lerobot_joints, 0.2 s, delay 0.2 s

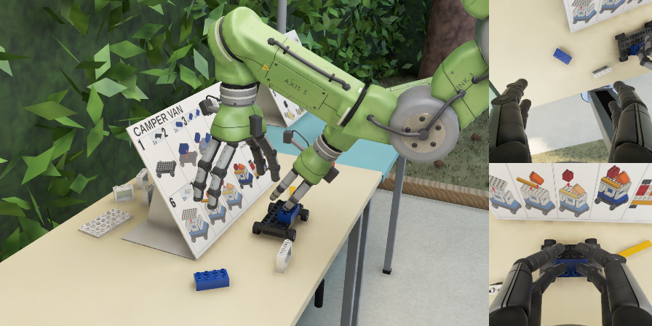R joints -49 -42 71 49 140 60 -62, 410 60 76, 54 15 -83, 26 -97 0, 17, tips 18 -16 146, 18 16 147, -18 16 146, -18 -14 146. L joints 21 -38 62 93 109 161 170, 349 300 219, 0 0 -100, -15 -99 0, 126, tips 18 74 147, 18 -74 147, -18 -74 147, -18 74 147. Torso joints 827. Base. Camera -172 959 629, 56 -73 -40, -79 -61 0
{"right_j1.pos": -48.7, "right_j2.pos": -42.0, "right_j3.pos": 71.3, "right_j4.pos": 49.3, "right_j5.pos": 140.5, "right_j6.pos": 60.3, "right_j7.pos": -62.4, "right_grip.pos": 13, "right_thumb_x.pos": 18.4, "right_thumb_y.pos": -16.3, "right_thumb_z.pos": 146.3, "right_index_x.pos": 18.4, "right_index_y.pos": 16.4, "right_index_z.pos": 147.0, "right_middle_x.pos": -18.4, "right_middle_y.pos": 16.1, "right_middle_z.pos": 146.0, "right_ring_x.pos": -18.4, "right_ring_y.pos": -14.3, "right_ring_z.pos": 146.0, "left_j1.pos": 20.8, "left_j2.pos": -37.8, "left_j3.pos": 62.4, "left_j4.pos": 92.6, "left_j5.pos": 109.0, "left_j6.pos": 160.6, "left_j7.pos": 169.6, "left_grip.pos": 100, "left_thumb_x.pos": 18.4, "left_thumb_y.pos": 74.0, "left_thumb_z.pos": 146.6, "left_index_x.pos": 18.4, "left_index_y.pos": -74.1, "left_index_z.pos": 146.5, "left_middle_x.pos": -18.4, "left_middle_y.pos": -74.1, "left_middle_z.pos": 146.5, "left_ring_x.pos": -18.4, "left_ring_y.pos": 74.1, "left_ring_z.pos": 146.5, "t1.pos": 827.2, "forward.pos": 0.0, "left.pos": 0.0, "turn_left.pos": 0.0}

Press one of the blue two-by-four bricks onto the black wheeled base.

{"right_j1.pos": -49.4, "right_j2.pos": -43.4, "right_j3.pos": 72.2, "right_j4.pos": 50.7, "right_j5.pos": 139.4, "right_j6.pos": 61.2, "right_j7.pos": -62.1, "right_grip.pos": 13, "right_thumb_x.pos": 18.4, "right_thumb_y.pos": -15.5, "right_thumb_z.pos": 146.5, "right_index_x.pos": 18.4, "right_index_y.pos": 16.7, "right_index_z.pos": 146.5, "right_middle_x.pos": -18.4, "right_middle_y.pos": 16.4, "right_middle_z.pos": 147.4, "right_ring_x.pos": -18.4, "right_ring_y.pos": -16.9, "right_ring_z.pos": 147.4, "left_j1.pos": 20.8, "left_j2.pos": -37.9, "left_j3.pos": 62.5, "left_j4.pos": 92.5, "left_j5.pos": 108.9, "left_j6.pos": 160.6, "left_j7.pos": 169.5, "left_grip.pos": 100, "left_thumb_x.pos": 18.4, "left_thumb_y.pos": 74.0, "left_thumb_z.pos": 146.6, "left_index_x.pos": 18.4, "left_index_y.pos": -74.1, "left_index_z.pos": 146.5, "left_middle_x.pos": -18.4, "left_middle_y.pos": -74.1, "left_middle_z.pos": 146.5, "left_ring_x.pos": -18.4, "left_ring_y.pos": 74.1, "left_ring_z.pos": 146.5, "t1.pos": 827.3, "forward.pos": 0.1, "left.pos": 0.2, "turn_left.pos": 0.0}
